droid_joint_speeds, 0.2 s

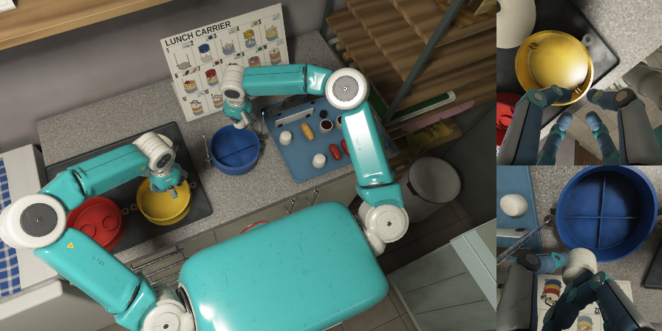R joints 118 34 -108 80 119 -73 11, 516 -95 159, 9 -8 -99, 68 73 0, 37, tips 0 -25 122, -17 0 79, 0 26 126, 11 0 102. L joints 133 59 -116 120 -56 62 -21, 367 169 181, 1 -1 -100, 3 -100 1, 28, tips 0 21 123, 21 0 122, 0 -21 123, -20 0 123. Torso joints 467. Base. Camera -93 126 1156, 40 -17 -90, -38 -93 0

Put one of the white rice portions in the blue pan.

[-0.28, -0.14, -0.15, 0.10, -0.23, 0.37, 0.18, 0.82, 0.000, 0.000, 0.000, 0.000, 0.000, 0.000, 0.000, 0.000, 0.000, 0.000, 0.000, 0.000, -0.02, 0.67, -0.33, 0.48, -0.35, -0.08, -0.19, 0.78, 0.000, 0.000, 0.000, 0.000, 0.000, 0.000, 0.000, 0.000, 0.000, 0.000, 0.000, 0.000, -0.002, 0.000, 0.000, 0.00]
